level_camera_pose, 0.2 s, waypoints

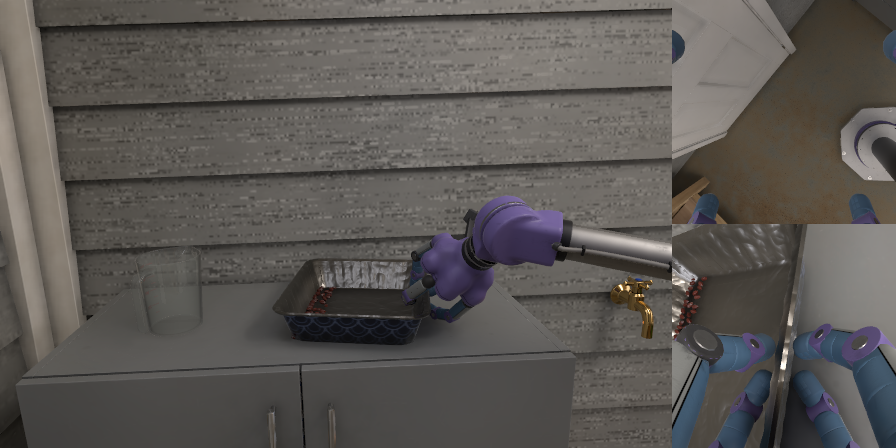R 159 337 856, -36 63 69, 40 77 -50, 29, tips 0 -24 179, 24 0 179, 0 25 179, -24 0 179. L -207 -55 44, -38 91 14, 9 -11 99, 195, tips 0 110 179, 110 0 179, 0 -110 179, -110 0 179. Camera 385, -1 22 98, 100 3 0
R540584464464563569540577450029t500500500i500500500m500500500r500500500 L448486261462591514509489599195t500500500i500500500m500500500r500500500

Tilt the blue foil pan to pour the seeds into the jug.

R540584464465563569539577450019t500505500i494500500m500494500r506500500
